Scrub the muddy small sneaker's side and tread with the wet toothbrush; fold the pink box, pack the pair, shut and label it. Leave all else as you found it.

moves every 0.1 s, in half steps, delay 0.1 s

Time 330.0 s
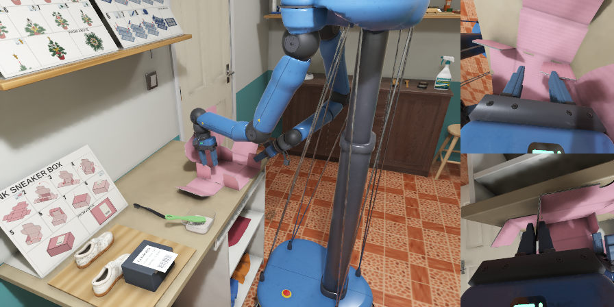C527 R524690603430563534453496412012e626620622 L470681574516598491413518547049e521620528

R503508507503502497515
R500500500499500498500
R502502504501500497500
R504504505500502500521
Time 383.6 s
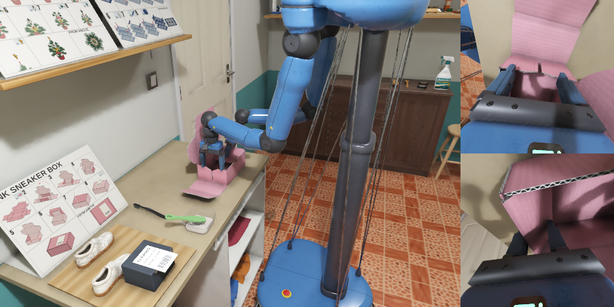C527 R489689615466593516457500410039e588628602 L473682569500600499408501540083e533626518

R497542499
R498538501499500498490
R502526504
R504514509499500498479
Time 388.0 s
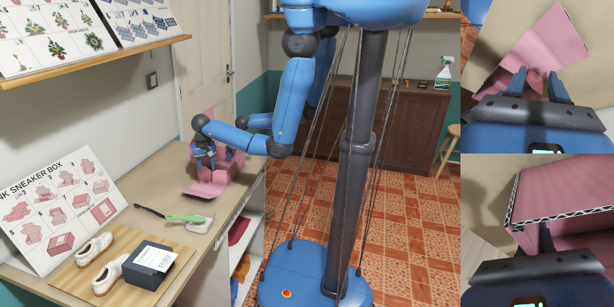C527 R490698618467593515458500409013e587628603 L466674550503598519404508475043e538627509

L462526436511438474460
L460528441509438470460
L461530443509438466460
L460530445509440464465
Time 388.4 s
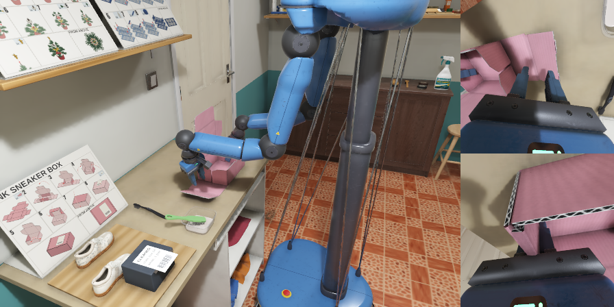C527 R490698618467593515458500409013e587628603 L458680536512594532431531435028e532626507

L464532450509448464500
L479550470515470474500
L492570490522490484500
L502570506523498488500
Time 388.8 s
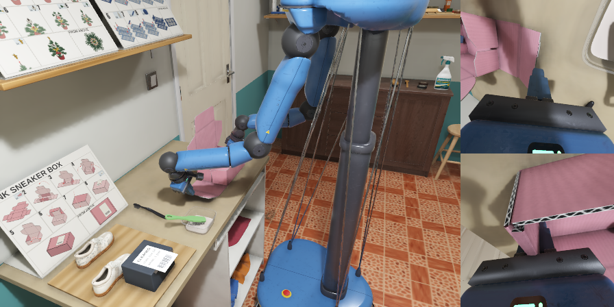C527 R490698618467593515458500409013e587628603 L452690527522586546464551422000e518623503

L511548526528500488500
L520526543529500488500
L523510549526500489500
L523504549522500491500
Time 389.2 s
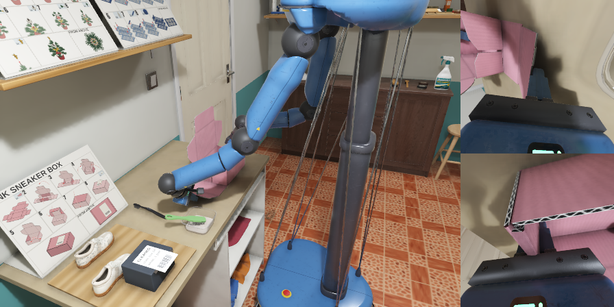C527 R490698618467593515458500409013e587628603 L455699534530571564470570435000e508618501

L523502549514500492500
L526502552507500495500
L519484540
L507458523496500502500
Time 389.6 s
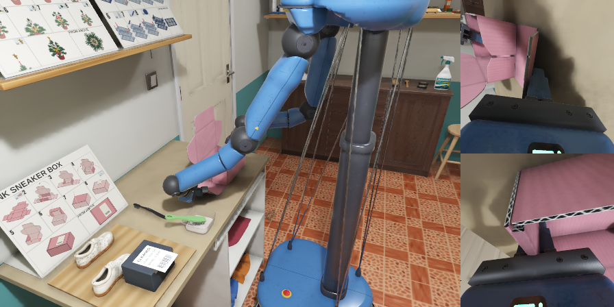C527 R490698618468593515458500409013e587628603 L460698543533563570473577442000e507617503

R500508500 L512446523493500503500
L514448529500500500500
L516460532518500492500
L512476528528500488540
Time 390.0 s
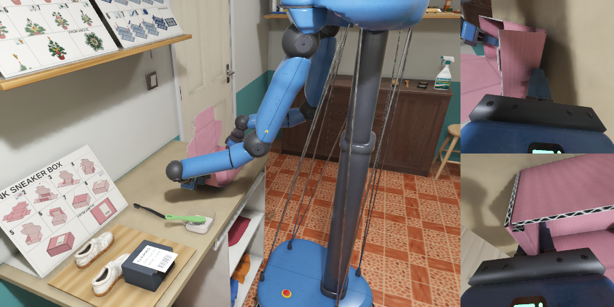C527 R490698618467593515458500409013e587628603 L462687549532564570473577442000e518623505

L506490515518500490540
L502498504505500496540
L501500502500502500540
L499500503500500500540
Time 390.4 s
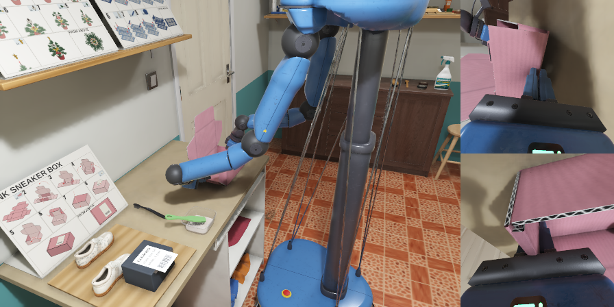C527 R490698618467593515458500409013e587628603 L463684551535555576477584451014e516622505

L498500501500500500540
L500500500500500500529
L500500500
hold
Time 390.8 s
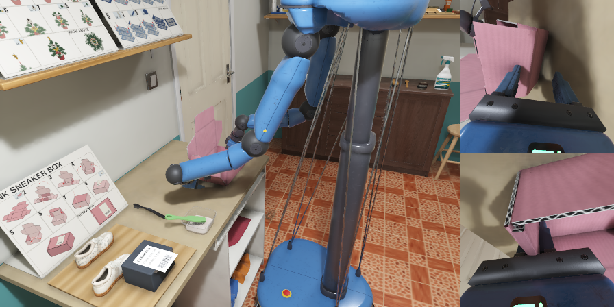C527 R490698618467593515458500409013e587628603 L464684551535555576477584451065e516622505

hold
hold
hold
hold
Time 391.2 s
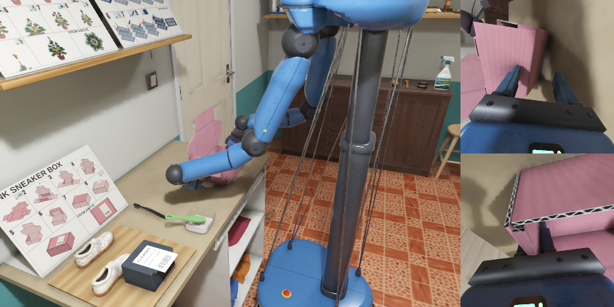C527 R490698618467593515458500409013e587628603 L464684551535555576477584451065e516622505

L498500501
hold
hold
L506502519
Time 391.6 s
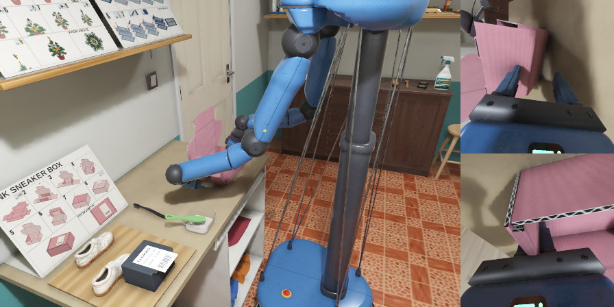C527 R490698618467593515458500409013e587628603 L463684551535555576477584451065e516622505

L516500537
L521496545496500502500
L521490545491500504497
L517488541482500508500
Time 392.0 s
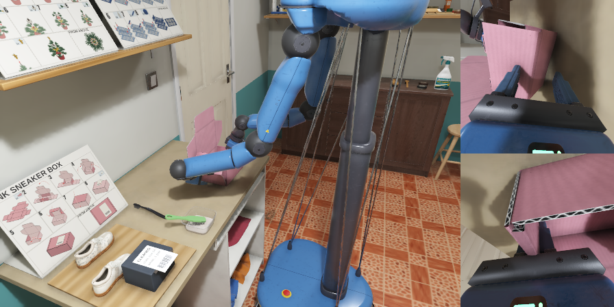C527 R490698618468593515458500409013e587628603 L467683559535556575476583449065e520623507

L515490535474502511500
L513494531471502514496
L515498531469500515493
L514502529467500514500
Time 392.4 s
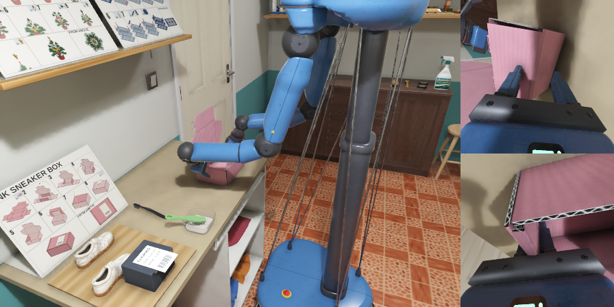C527 R490698618467593515458500409013e587628603 L470681566529573562469569434056e528625509

L513506527467500514497
L510508524471500514500
L508508518477500512500
L503506512485500506500
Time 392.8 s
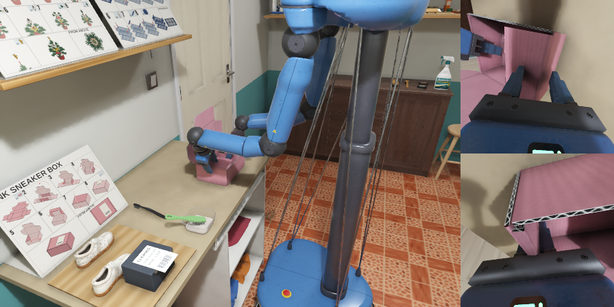C527 R490698618467593515458500409013e587628603 L473682571520588543463548421053e533626512

hold
hold
hold
L496512502490500517493
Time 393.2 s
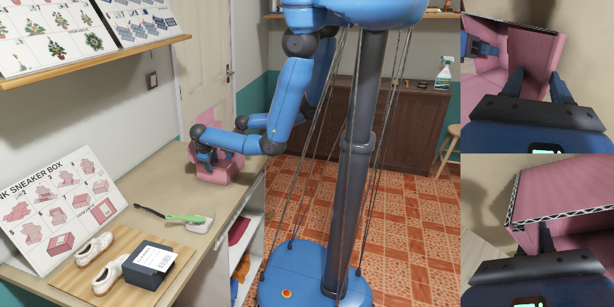C527 R490698618467593515458500409013e587628603 L473682572519590540462544419053e533626513

L492520501481498532489
L490520502482496536500
L488516503484496535495
L486516504486496534500
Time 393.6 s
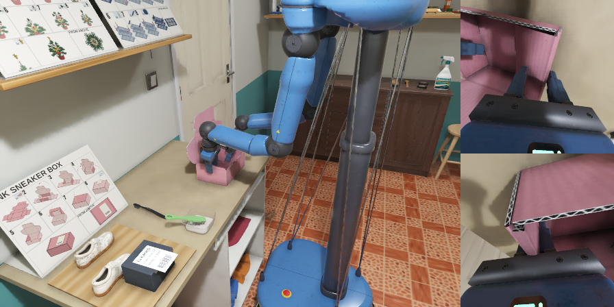C527 R490698618467593515458500409013e587628603 L472685573497596529456525414041e539627511

L486516504486494534500
L486514504486492534500
L489514505489492531497
L493524503493496518508
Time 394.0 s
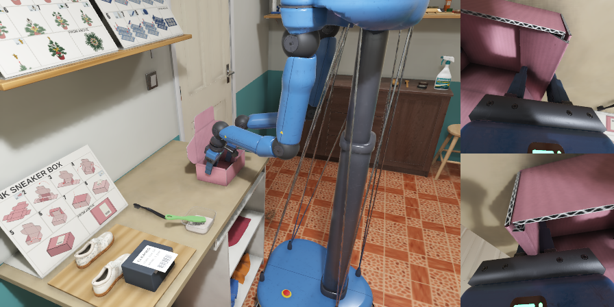C527 R490698618468593515457500410013e587628603 L469688573472594518456504410038e544628509

L499534503
L501542502500500500500
L500540500502500499490
L498526494
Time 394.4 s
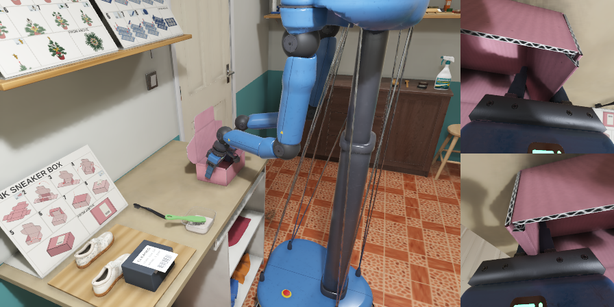C527 R490698618468593516457500410013e587628603 L469694574466593516457500410040e545628509

L496516491499500498478
L495508489
L498508494499500498490
L498506494497498499490
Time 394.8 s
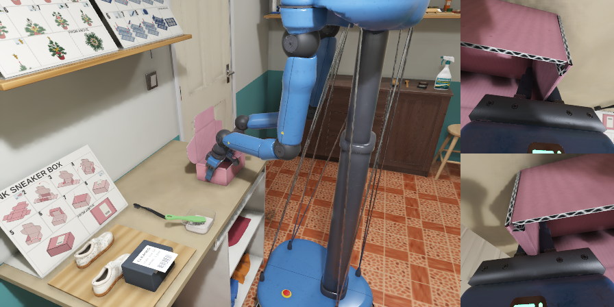C527 R490698618468593516457500410013e587628603 L468696572466593516457500410020e545628509

L498504494497500499491
L498504494499500498492
L498504496500500500492
L498504496498500501492
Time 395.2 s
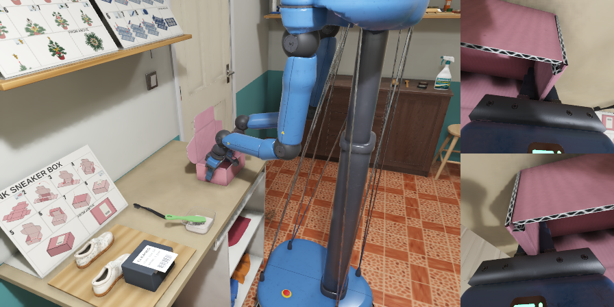C527 R490698618468593515457500410013e587628603 L467697571466593516458501409015e545628508

L498504496497500499493
hold
hold
hold
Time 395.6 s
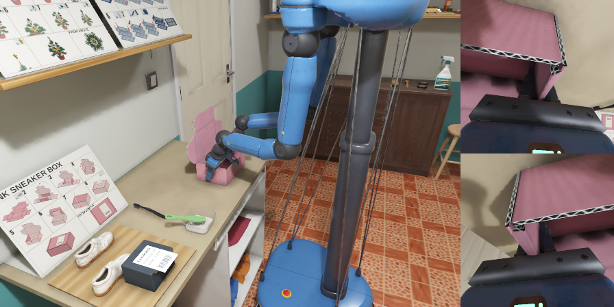C527 R490698618468593515457500409013e587628603 L467697571466593516458500409013e545628508

hold
hold
hold
hold
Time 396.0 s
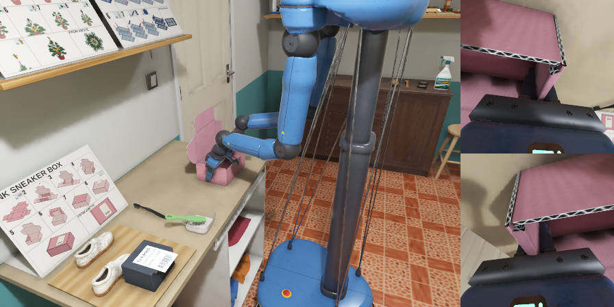C527 R490698618468593515458500409013e587628603 L467697571466593516458500409013e545628508

hold
hold
hold
hold
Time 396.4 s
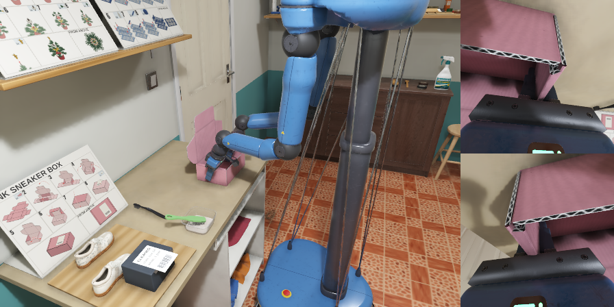C527 R490698618468593515458500409013e587628603 L467697571466593516458500409013e545628508

L497510499500500500507
L499520498
L499526498
L499532498
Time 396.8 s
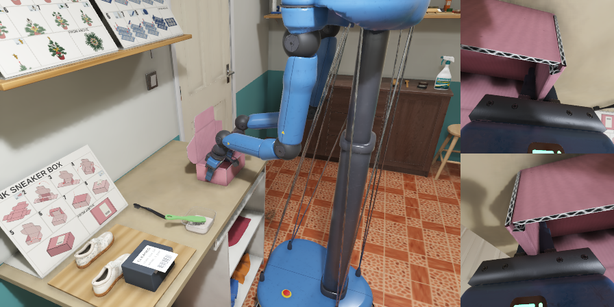C527 R490698618468593515458500409013e586628603 L467697571466593516458500409013e545628509

L499534498499500498500
L499528498499500498507
hold
hold
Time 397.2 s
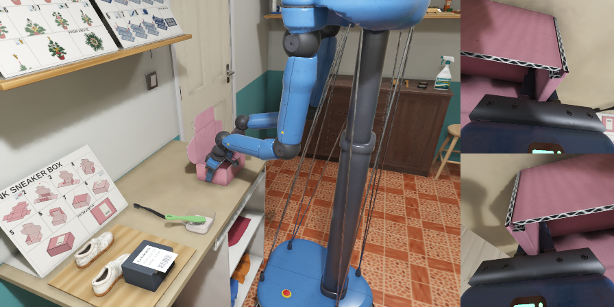C527 R490698618468593515458500409013e586628603 L468698571467593515458500409014e545628509

hold
hold
R498502501 L498510501501500502490
R498498501501500502523 L499498503501500502522
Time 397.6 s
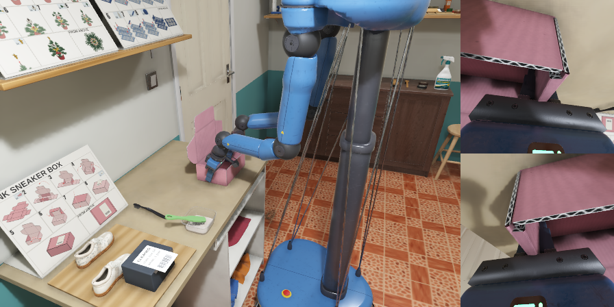C527 R490698618467593515458500409013e586628603 L468698571467593515458500409014e544628509

R497496499 L499494503
R499492498 L498490501
R505482496 L504482498
R508474494 L508474499
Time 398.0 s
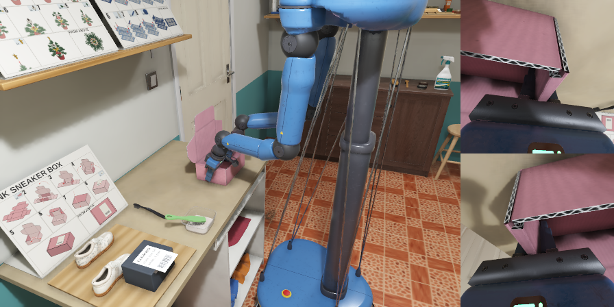C527 R489697618467593516458500409024e587628603 L467697571466593515458499409020e545628509

R510466494 L513464495
R513460495 L513460495
R509474496 L507474497
R504492498 L502492499
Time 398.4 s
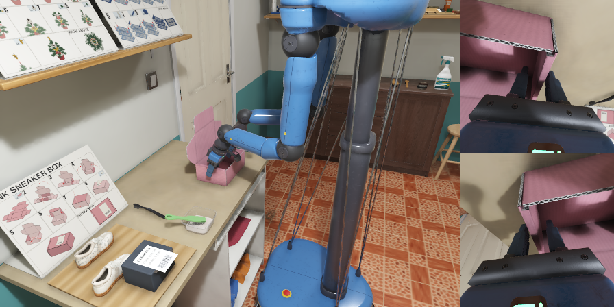C527 R492689617466593516458500409036e591628602 L470689570466593516458500409036e548628506

hold
hold
hold
hold
